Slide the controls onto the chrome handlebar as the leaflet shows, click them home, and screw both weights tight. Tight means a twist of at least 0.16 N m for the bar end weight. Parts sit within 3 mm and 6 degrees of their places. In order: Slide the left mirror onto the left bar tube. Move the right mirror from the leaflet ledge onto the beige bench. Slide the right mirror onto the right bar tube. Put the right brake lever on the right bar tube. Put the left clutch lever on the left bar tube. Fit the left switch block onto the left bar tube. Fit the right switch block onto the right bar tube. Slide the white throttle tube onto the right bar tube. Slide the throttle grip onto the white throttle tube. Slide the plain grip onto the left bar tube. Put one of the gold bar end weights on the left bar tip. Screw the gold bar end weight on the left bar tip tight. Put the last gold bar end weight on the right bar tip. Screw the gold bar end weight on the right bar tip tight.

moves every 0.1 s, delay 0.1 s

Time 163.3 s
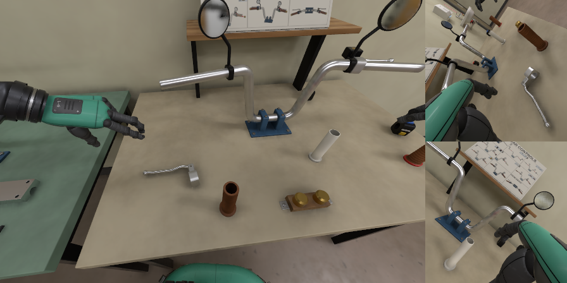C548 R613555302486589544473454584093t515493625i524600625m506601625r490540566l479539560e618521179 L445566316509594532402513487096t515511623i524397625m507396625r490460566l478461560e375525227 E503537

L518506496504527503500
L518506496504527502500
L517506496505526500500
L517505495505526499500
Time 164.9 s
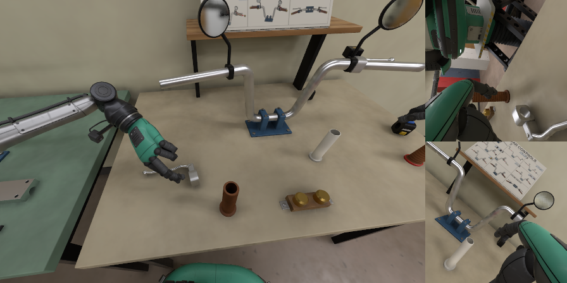C548 R613555302486589544473454584093t515493625i524600625m506601625r490540566l479539560e618521178 L477586311562577515468508594096t515511623i524397625m507396625r490460566l478461560e388544266 E503537

hold
hold
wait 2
L499500501
hold
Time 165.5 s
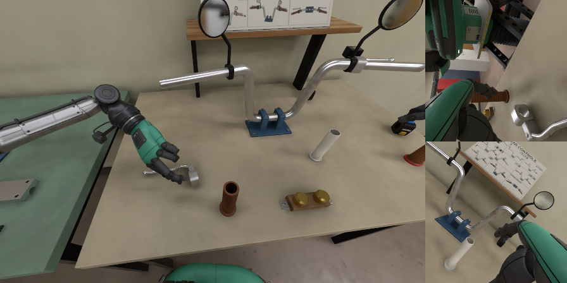C548 R613555302486589544473454584093t515493625i524600625m506601625r490540566l479539560e618521178 L477587311563576515469508595096t515511623i524397625m507396625r490460566l478461560e389545266 E503537

hold
hold
L505511501t500497501i501500500m499501500
L511523502t500486503i500505501m499507500r500499498l501500499
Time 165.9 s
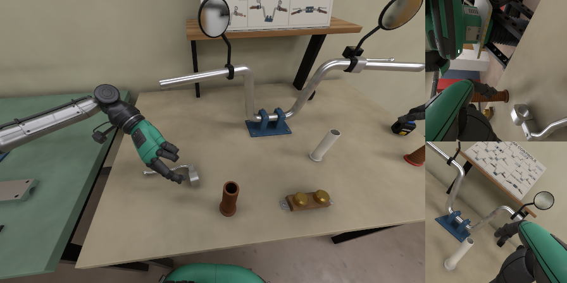C548 R613555302486589544473453584093t515493625i524600625m506601625r490540566l479539560e618521179 L478588311563577515468507595096t515510624i524398625m507396625r490460566l478461560e389545267 E503537

L515532503t500496501i500501500m500502500r500499500l501500500
L516532503t500486502i499506501m500508500r500500498l501500499
L514528502t500506499i500495499m500498500r500500501l500500501e511510508
L510521502e509506507
